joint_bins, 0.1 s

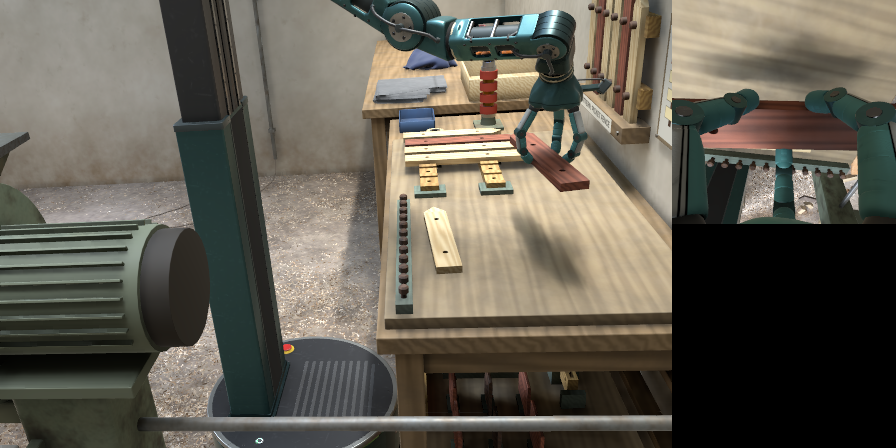R joints 27 53 40 40 -97 86, 598 -192 977, 0 -1 -100, -34 -94 1, 57, tips 0 -34 152, 26 15 152, -40 23 152. Torso joints 772. Base. Camera 347 -1400 1401, -13 90 -42, 99 11 -9

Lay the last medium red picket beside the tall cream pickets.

123 129 123 126 120 112 72 128 128 128 128 128 128 128 128 128 128 128 128 128
